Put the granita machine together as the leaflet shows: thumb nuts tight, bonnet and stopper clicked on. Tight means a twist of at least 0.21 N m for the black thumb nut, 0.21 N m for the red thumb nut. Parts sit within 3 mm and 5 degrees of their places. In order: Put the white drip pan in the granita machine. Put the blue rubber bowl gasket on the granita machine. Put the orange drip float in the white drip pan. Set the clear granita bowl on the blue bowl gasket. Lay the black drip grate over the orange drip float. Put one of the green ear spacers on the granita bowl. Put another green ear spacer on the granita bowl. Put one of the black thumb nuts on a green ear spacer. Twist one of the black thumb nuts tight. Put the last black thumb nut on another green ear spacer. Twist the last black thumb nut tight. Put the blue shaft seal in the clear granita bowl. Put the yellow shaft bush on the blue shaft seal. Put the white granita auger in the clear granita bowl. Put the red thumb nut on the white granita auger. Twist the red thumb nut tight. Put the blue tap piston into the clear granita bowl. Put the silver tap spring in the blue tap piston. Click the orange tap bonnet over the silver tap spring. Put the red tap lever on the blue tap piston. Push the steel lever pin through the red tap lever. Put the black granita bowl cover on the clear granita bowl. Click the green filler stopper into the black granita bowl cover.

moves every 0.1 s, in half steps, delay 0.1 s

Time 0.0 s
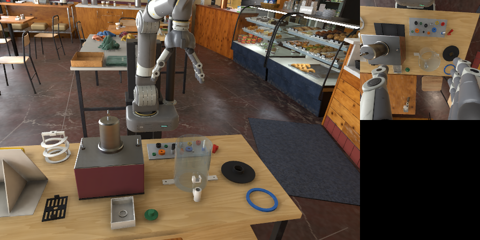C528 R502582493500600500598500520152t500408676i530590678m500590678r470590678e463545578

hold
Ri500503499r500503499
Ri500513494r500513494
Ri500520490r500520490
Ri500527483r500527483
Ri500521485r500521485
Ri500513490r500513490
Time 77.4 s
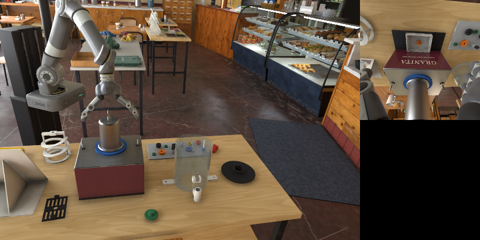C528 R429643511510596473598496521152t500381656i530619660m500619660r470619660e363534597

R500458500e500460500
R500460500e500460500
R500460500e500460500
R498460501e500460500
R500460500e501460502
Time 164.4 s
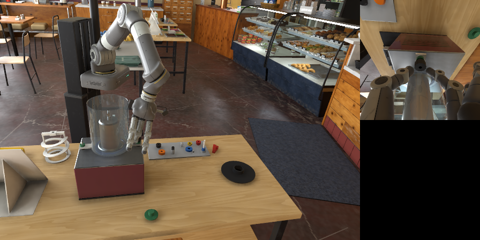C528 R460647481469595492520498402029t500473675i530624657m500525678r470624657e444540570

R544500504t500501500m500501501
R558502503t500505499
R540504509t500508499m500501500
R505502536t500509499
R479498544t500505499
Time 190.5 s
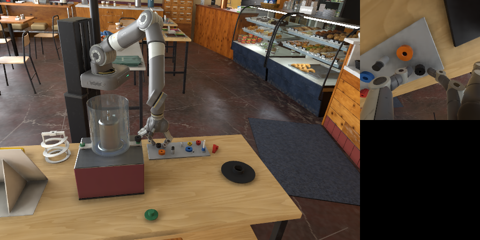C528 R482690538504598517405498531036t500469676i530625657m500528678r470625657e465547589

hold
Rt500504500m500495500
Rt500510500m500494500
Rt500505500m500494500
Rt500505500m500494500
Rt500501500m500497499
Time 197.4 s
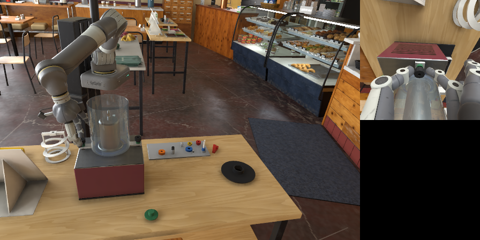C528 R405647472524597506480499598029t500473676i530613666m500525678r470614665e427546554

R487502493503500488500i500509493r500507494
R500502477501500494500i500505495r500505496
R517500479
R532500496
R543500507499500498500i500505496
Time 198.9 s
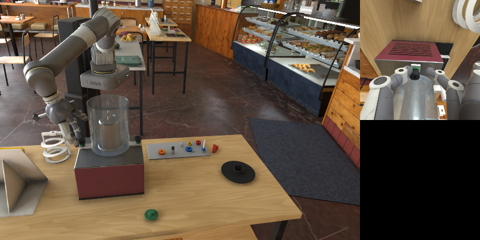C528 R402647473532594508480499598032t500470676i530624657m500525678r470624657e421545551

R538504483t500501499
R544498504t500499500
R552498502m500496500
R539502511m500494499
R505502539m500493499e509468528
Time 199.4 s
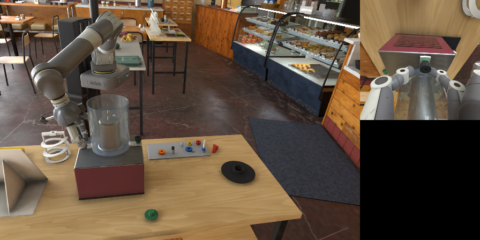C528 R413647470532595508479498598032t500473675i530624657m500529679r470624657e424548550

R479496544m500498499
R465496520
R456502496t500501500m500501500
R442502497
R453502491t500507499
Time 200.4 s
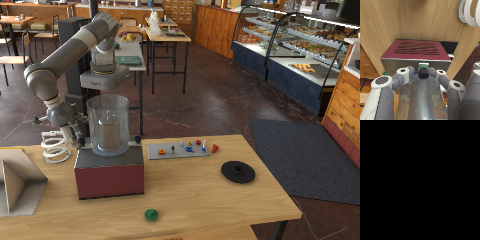C528 R407647469531595509479498598033t500474675i530624657m500530679r470624657e420548549

R539502511m500494499
R506500541m500493499
R479496544m500497499
R463496518m500500499
R456502496m500501500
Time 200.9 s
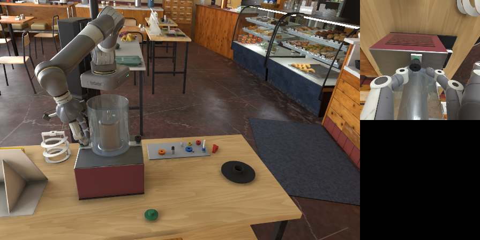C528 R411647476532594507479499598031t500470677i530624657m500524678r470624657e425543554

R443502498
R455502491t500507499
R488504464t500510498
R523504457
R538502483t500501499
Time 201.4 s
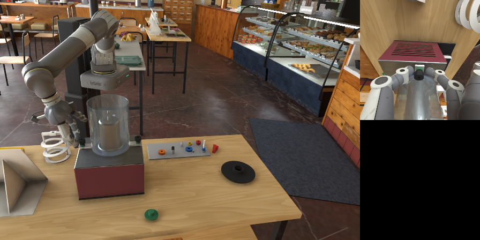C528 R403647470532594508479498598029t500473676i530624657m500525678r470624657e419547550

R544498504t500499500
R552498502
R539500511m500494499
R507500538m500493499
R479496544m500497499
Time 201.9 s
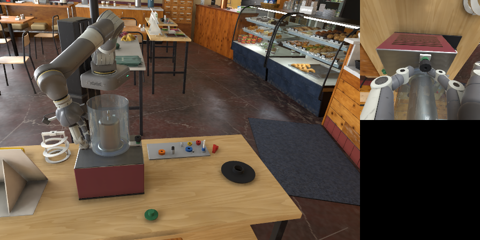C528 R413648472531595508479498598030t500473676i530624657m500526678r470624657e424547551

R463496518m500500499
R456502499m500501500
R444502500
R455502491t500507499
R488504464t500510498
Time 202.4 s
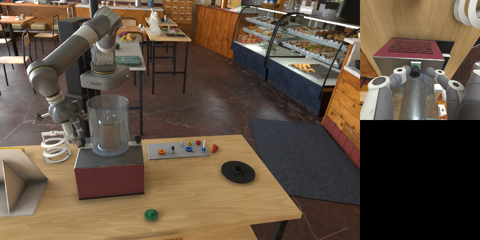C528 R403647475532595508479499598036t500466677i530624657m500525678r470624657e421544553

R523504457t500508498
R538502483t500502499
R544498504t500499500
R552498502
R539500511m500494499
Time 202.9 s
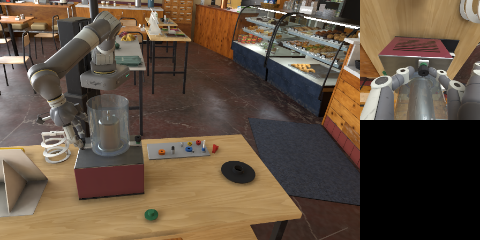C528 R410647470532595508479498598034t500474675i530624657m500530679r470624657e422548550

R505500539m500493499
R479496544m500498500
R463496518
R456502496m500501500
R443502498
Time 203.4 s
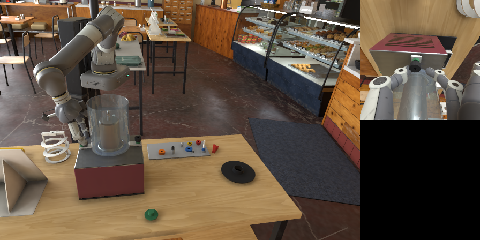C528 R409647475532594508479499598034t500467677i530624657m500525678r470624657e424544554

R455502491t500507499
R489504466t500510498
R523504457
R537502482t500501500
R544498504
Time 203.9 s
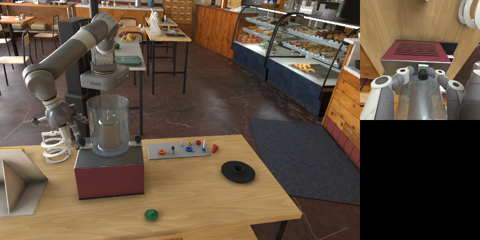C528 R405648469531595509479498598031t500474675i530624657m500528678r470624657e419549549

R552498502
R539500511t500499500m500494499
R508500539m500493499
R479496544m500497499
R463496518m500500499
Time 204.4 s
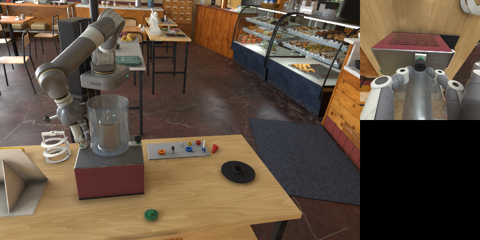C528 R412648475532595508480499598029t500473676i530624657m500525678r470624657e425545553

R456502496m500501500
R443502498
R455502491t500507499
R489504466t500510498
R513504455
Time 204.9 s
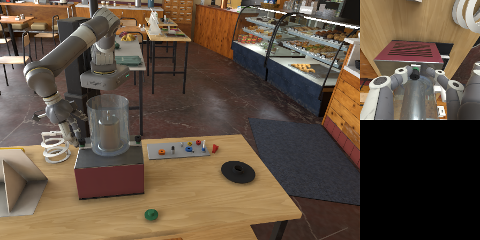C528 R402647473532594508480499598032t500470676i530624657m500525678r470624657e420545551

R510502474t500501499
Rt500499500
R500498503
hold
R510500503
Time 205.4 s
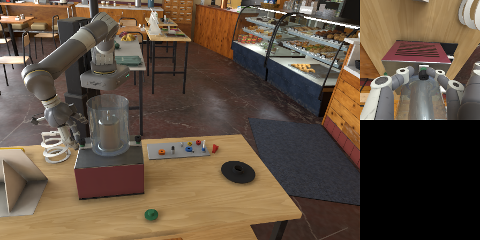C528 R404648468532595508480498598030t500473675i530624657m500526678r470624657e419549548

R528500506
R543500507
R554500501
R540500512m500493499
R506500541m500492499
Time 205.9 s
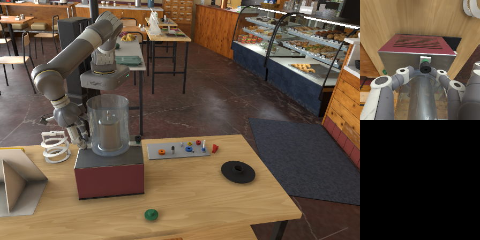C528 R413648470532595508479498598032t500473676i530624657m500529679r470624657e423548550

R479496544m500498499
R465496517
R456502496t500501500m500501500
R443502498t500504499
R454502490t500507499
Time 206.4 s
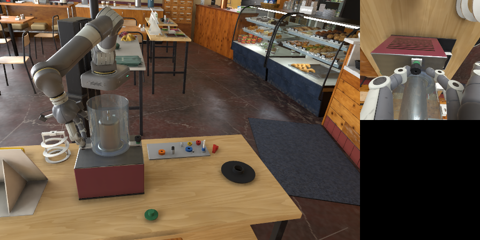C528 R407647475532594508479499598036t500466677i530624657m500525678r470624657e423544553

R488504464t500510498
R520502457
R538502483t500501499
R544498504t500499500
R554498501
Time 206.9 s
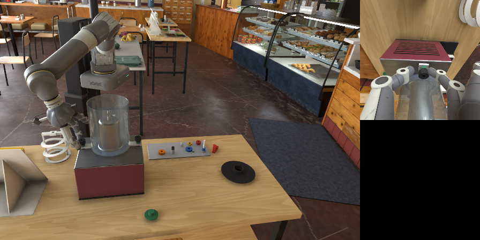C528 R407648469531595509479498598033t500473676i530624657m500530679r470624657e420549549

R539502511m500494499
R506500541m500493498
R480496546m500498499
R465496517
R456502496m500501501
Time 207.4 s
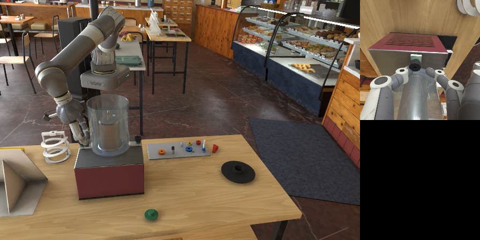C528 R411647476532594507479499598032t500469677i530624657m500525677r470624657e425544554

R443502498t500504499
R455502491t500507499
R485504464t500510498
R518504458t500508498
R538502483t500502500
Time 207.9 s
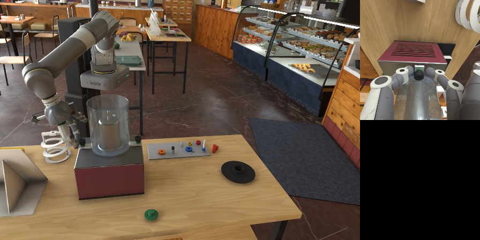C528 R403648470532594508479498598030t500472676i530624657m500526678r470624657e420547549

R545498503t500499500
R554498501m500497499
R541500511m500494498
R506500541m500493498
R477496546m500497499
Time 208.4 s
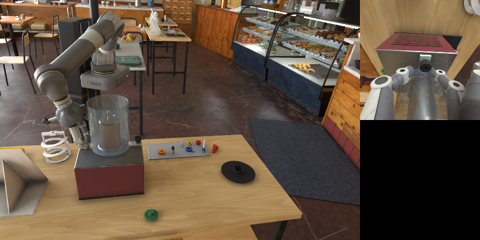C528 R413648472531595508479498598030t500472676i530624657m500526678r470624657e425548551

R463498518m500500501
R456502496m500501501
R442502497t500504499
R449502489t500506499
R475502464t500510498
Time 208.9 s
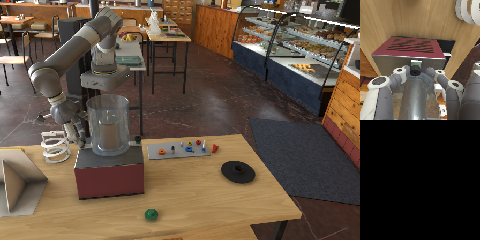C528 R405648475532594508478499598038t500464677i530624657m500526678r470624657e422544552

R515502458t500508498
R539504482t500502500
R548500503t500499500
R558498503
R543500513m500494498
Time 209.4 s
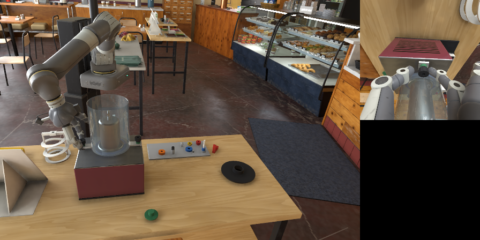C528 R409648470532595508479498598035t500473676i530624657m500532680r470624657e422549549

R508500539m500493498
R479496544m500498499
R463496518
R456500496
R442502497t500503499
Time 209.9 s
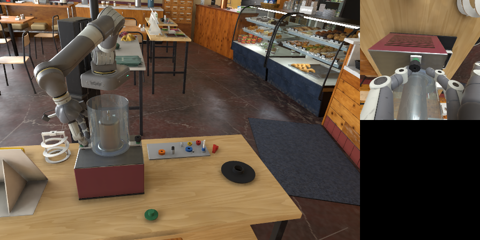C528 R410648476533594508479499598032t500469676i530624657m500525678r470624657e425544554

R441502495t500504499
R458502482t500509498
R496500478501496502500t500511498
R516500488500480503500t500504499
R516500498498466501500t500501500
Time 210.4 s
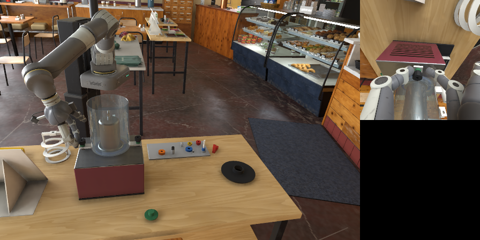C528 R403648472531595510475498597028t500473676i530624657m500525678r470624657e419547550

R513498500498456501500t500499500
R514498499498450504500
R520500500498448504500t500499500
R518500501498456501500
R510500503500468500500
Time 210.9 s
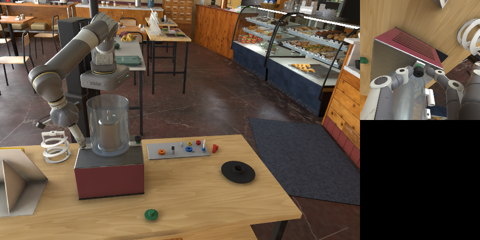C528 R407648472522596520436499577030t500472676i530624657m500525678r470624657e419549548

R504498502500482500500m500496500
R503500500
R502500499500498500500
R500500500m500496500
Rt500505499i500499501m500494498r500499501
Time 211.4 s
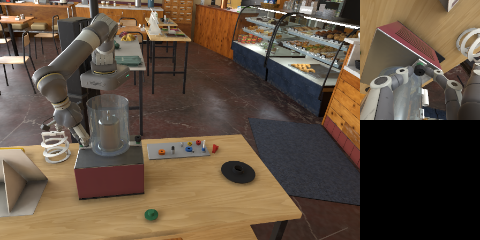C528 R408648472519596522427499568027t500472676i530624657m500522678r470624657e419550547

Rt500511497i500496503m500485495r500494505
Rt500517494i500492506m500476489r500493506
Rt500517493i500493506m500474488r500492506
R500498500500514500500t500518494i500492506m500473488r500492506
R498498501500536500500i500492506r500492506
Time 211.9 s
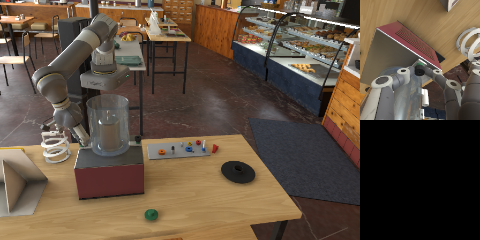C528 R408648472519596522428498570020t500476675i530618663m500519677r470616664e419550547

R498498501500550500500t500517494i500492506r500492505
R500498503500556500500i500492505r500492505
R500498503500558500500i500493504r500492505
R500498503500558500500i500496502r500492505e517482519
R500498503500556500500i500495503r500493504
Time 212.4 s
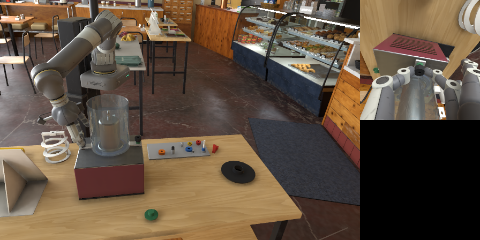C528 R408648472528596510470498595020t500476675i530605672m500519677r470604672e423547551

R500498503500556500500i500494503
R501498502500544500500
R501498502500522500500
R500498500i500497501r500498501
hold
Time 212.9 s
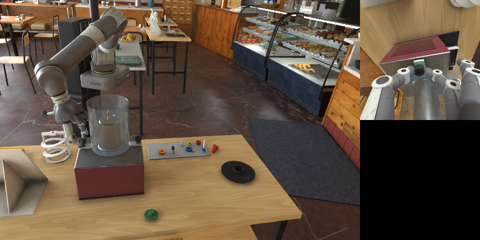C528 R408648473530595500505498600020t500476675i530598675m500519677r470599675e428544555

Ri500497501
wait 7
Rt500509497m500486495
Rt500501500m500499500
Rt500498500m500501500
R500498500t500497500m500502500
Rm500502500
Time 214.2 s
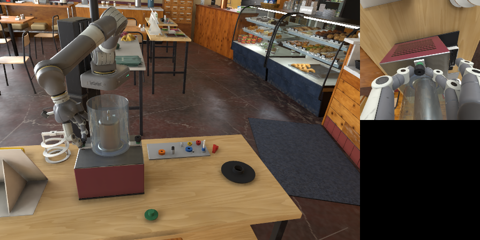C528 R408647473530596500505498600024t500474676i530595676m500521678r470597676e428544555

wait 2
Ri500507497m500502500r500506497
R498500501500488500500i500516491m500503500r500516491
R499500498500468500500i500517490r500516490
R500500497500450500500t500499500i500516490m500502500r500512491
R500500497501436502500i500513491r500506495
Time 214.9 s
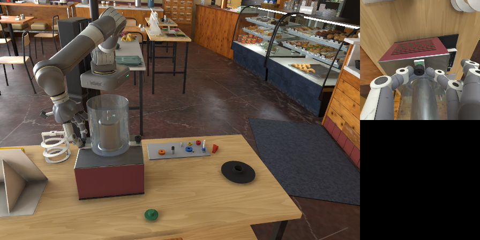C528 R408647473529596503494498600030t500472676i530608669m500525678r470612668e426545554

R500500497500428500500i500511492r500507494
R500500497500428500500i500507494
R500500497500440500500r500508494
R502500499500456500500i500502498
R500500500500474500500t500505500m500496500r500511490
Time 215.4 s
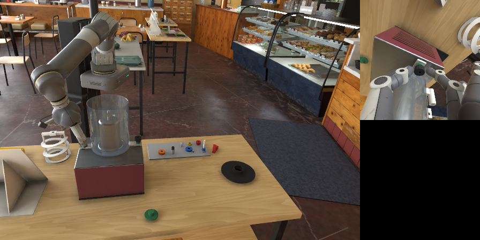C528 R408647472521596520436498577031t500471676i530623658m500526678r470613666e419549548

hold
Rt500505500m500496500
R500500500500500500500t500499500m500496500
Rt500501500m500499500
Rt500508497i500497503m500490496r500503497
